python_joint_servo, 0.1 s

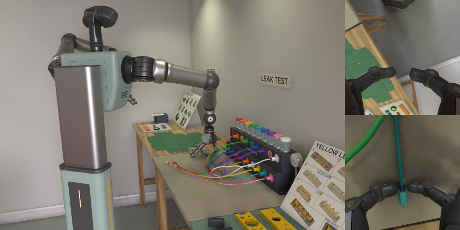R joints 74 52 -111 72 -55 3 -2, 516 -422 1, -3 4 -100, -42 90 5, 13, tips 0 -16 129, 23 100 131, 0 15 131, -23 103 129. L joints 122 30 -114 123 -69 19 96, 433 120 318, 0 0 -100, -10 100 0, 20, tips 0 20 129, 23 -103 129, 0 -18 131, -23 -102 129. Torso joints 838. Base. Camera -1258 -883 628, 91 35 -20, 35 -94 -4
right.servo_j([1.290, 0.900, -1.944, 1.264, -0.961, 0.051, -0.041])
right.gripper.move(0.013)
right.move_thumb(0.000, -0.016, 0.129)
right.move_index(0.023, 0.100, 0.131)
right.move_middle(0.000, 0.015, 0.131)
right.move_ring(-0.023, 0.103, 0.129)
left.servo_j([2.137, 0.523, -1.994, 2.151, -1.201, 0.335, 1.684])
left.gripper.move(0.020)
left.move_thumb(0.000, 0.020, 0.129)
left.move_index(0.023, -0.103, 0.129)
left.move_middle(0.000, -0.018, 0.131)
left.move_ring(-0.023, -0.102, 0.129)
torso.move(0.838)
base.move(0.000, 0.000, 0.000)

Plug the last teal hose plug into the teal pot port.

right.servo_j([1.285, 0.897, -1.945, 1.259, -0.957, 0.053, -0.043])
right.gripper.move(0.009)
right.move_thumb(0.000, -0.017, 0.129)
right.move_index(0.023, 0.103, 0.129)
right.move_middle(0.000, 0.013, 0.131)
right.move_ring(-0.023, 0.103, 0.130)
left.servo_j([2.136, 0.522, -1.994, 2.149, -1.201, 0.335, 1.683])
left.move_thumb(0.000, 0.019, 0.129)
left.move_index(0.023, -0.102, 0.130)
